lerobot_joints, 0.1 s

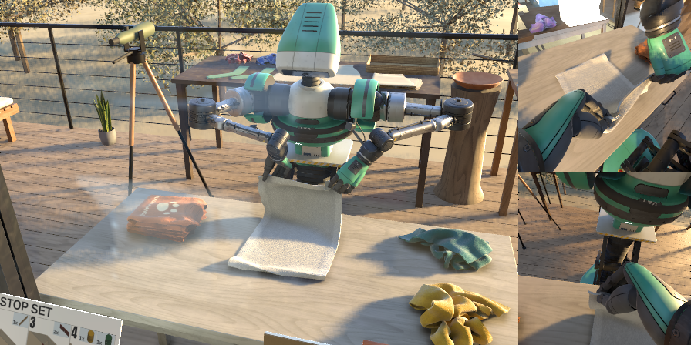R joints 104 26 -96 101 124 -106 -79, 346 -87 951, 3 -44 -90, -96 23 -15, 0, tips 16 40 124, 22 50 126, 3 48 126, -13 47 122, -27 47 109. L joints 57 91 -52 139 103 -50 38, 338 147 950, -38 -48 -79, -91 34 23, 0, tips 19 -46 123, 22 -56 127, 3 -45 124, -12 -47 122, -27 -47 109. Torso joints 221. Base. Camera 1795 398 1733, -84 -30 -45, -32 95 -4
{"right_j1.pos": 104.4, "right_j2.pos": 25.6, "right_j3.pos": -96.4, "right_j4.pos": 100.6, "right_j5.pos": 124.2, "right_j6.pos": -106.4, "right_j7.pos": -78.7, "right_grip.pos": 0, "right_thumb_x.pos": 16.3, "right_thumb_y.pos": 40.1, "right_thumb_z.pos": 123.9, "right_index_x.pos": 21.8, "right_index_y.pos": 50.4, "right_index_z.pos": 125.7, "right_middle_x.pos": 3.0, "right_middle_y.pos": 48.4, "right_middle_z.pos": 126.3, "right_ring_x.pos": -12.7, "right_ring_y.pos": 47.0, "right_ring_z.pos": 122.1, "right_little_x.pos": -27.0, "right_little_y.pos": 47.2, "right_little_z.pos": 108.9, "left_j1.pos": 57.2, "left_j2.pos": 91.1, "left_j3.pos": -52.3, "left_j4.pos": 139.2, "left_j5.pos": 103.1, "left_j6.pos": -50.0, "left_j7.pos": 37.9, "left_grip.pos": 0, "left_thumb_x.pos": 18.6, "left_thumb_y.pos": -45.9, "left_thumb_z.pos": 122.8, "left_index_x.pos": 22.2, "left_index_y.pos": -56.4, "left_index_z.pos": 127.3, "left_middle_x.pos": 3.0, "left_middle_y.pos": -45.4, "left_middle_z.pos": 124.5, "left_ring_x.pos": -12.2, "left_ring_y.pos": -47.4, "left_ring_z.pos": 121.9, "left_little_x.pos": -26.8, "left_little_y.pos": -47.3, "left_little_z.pos": 108.8, "t1.pos": 220.7, "forward.pos": 0.0, "left.pos": 0.0, "turn_left.pos": 0.0}

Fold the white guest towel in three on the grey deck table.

{"right_j1.pos": 105.1, "right_j2.pos": 24.9, "right_j3.pos": -97.9, "right_j4.pos": 97.8, "right_j5.pos": 124.4, "right_j6.pos": -105.3, "right_j7.pos": -81.0, "right_grip.pos": 0, "right_thumb_x.pos": 21.1, "right_thumb_y.pos": 78.4, "right_thumb_z.pos": 101.3, "right_index_x.pos": 18.0, "right_index_y.pos": 26.6, "right_index_z.pos": 113.7, "right_middle_x.pos": 5.4, "right_middle_y.pos": 35.9, "right_middle_z.pos": 118.7, "right_ring_x.pos": -12.7, "right_ring_y.pos": 46.8, "right_ring_z.pos": 122.0, "right_little_x.pos": -27.3, "right_little_y.pos": 46.9, "right_little_z.pos": 108.3, "left_j1.pos": 57.3, "left_j2.pos": 88.0, "left_j3.pos": -52.1, "left_j4.pos": 136.5, "left_j5.pos": 101.4, "left_j6.pos": -52.4, "left_j7.pos": 37.7, "left_grip.pos": 0, "left_thumb_x.pos": 21.0, "left_thumb_y.pos": -79.0, "left_thumb_z.pos": 101.3, "left_index_x.pos": 18.2, "left_index_y.pos": -25.1, "left_index_z.pos": 112.9, "left_middle_x.pos": 5.6, "left_middle_y.pos": -36.0, "left_middle_z.pos": 118.8, "left_ring_x.pos": -12.2, "left_ring_y.pos": -47.4, "left_ring_z.pos": 121.9, "left_little_x.pos": -27.1, "left_little_y.pos": -48.1, "left_little_z.pos": 108.8, "t1.pos": 220.1, "forward.pos": 0.0, "left.pos": 0.1, "turn_left.pos": 0.0}
